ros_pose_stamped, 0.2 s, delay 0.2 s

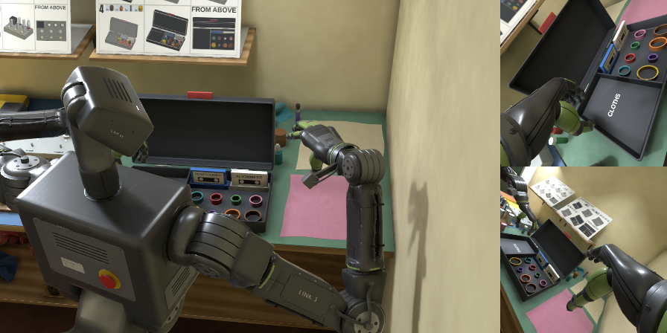R 391 -245 1112, 34 43 -83, 51 66 55, 96, tips 15 -12 123, 21 106 124, 4 106 125, -13 107 122, -28 104 102. L 394 244 940, 4 -1 -100, -94 33 -4, 47, tips 15 -16 124, 21 -78 125, 4 -78 125, -12 -78 122, -27 -81 109. Base. Camera -602 -618 1953, 69 35 -63, 43 -90 -4
right_pose: {position: {x: 0.3912, y: -0.2450, z: 1.1116}, orientation: {x: 0.308, y: 0.907, z: 0.272, w: 0.095}}
right_gripper: {position: 0.0960}
right_thumb: {thumb_x: 0.0149, thumb_y: -0.0120, thumb_z: 0.1231}
right_index: {index_x: 0.0211, index_y: 0.1056, index_z: 0.1242}
right_middle: {middle_x: 0.0039, middle_y: 0.1063, middle_z: 0.1253}
right_ring: {ring_x: -0.0125, ring_y: 0.1067, ring_z: 0.1216}
right_little: {little_x: -0.0282, little_y: 0.1044, little_z: 0.1022}
left_pose: {position: {x: 0.3937, y: 0.2437, z: 0.9397}, orientation: {x: -0.577, y: 0.816, z: -0.016, w: 0.011}}
left_gripper: {position: 0.0471}
left_thumb: {thumb_x: 0.0147, thumb_y: -0.0158, thumb_z: 0.1242}
left_index: {index_x: 0.0213, index_y: -0.0780, index_z: 0.1250}
left_middle: {middle_x: 0.0041, middle_y: -0.0778, middle_z: 0.1251}
left_ring: {ring_x: -0.0123, ring_y: -0.0784, ring_z: 0.1218}
left_little: {little_x: -0.0275, little_y: -0.0807, little_z: 0.1093}
base: {forward: 0.0000, left: 0.0000, turn_left: 0.000}

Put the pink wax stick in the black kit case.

right_pose: {position: {x: 0.3907, y: -0.2449, z: 1.1118}, orientation: {x: 0.308, y: 0.907, z: 0.272, w: 0.095}}
left_pose: {position: {x: 0.3553, y: 0.3070, z: 0.9320}, orientation: {x: -0.488, y: 0.873, z: -0.006, w: -0.001}}
left_gripper: {position: 0.0492}
left_thumb: {thumb_x: 0.0148, thumb_y: -0.0148, thumb_z: 0.1242}
left_index: {index_x: 0.0213, index_y: -0.0790, index_z: 0.1250}
left_middle: {middle_x: 0.0041, middle_y: -0.0790, middle_z: 0.1250}
left_ring: {ring_x: -0.0124, ring_y: -0.0797, ring_z: 0.1218}
left_little: {little_x: -0.0274, little_y: -0.0812, little_z: 0.1093}
base: {forward: 0.0000, left: -0.0001, turn_left: 0.000}
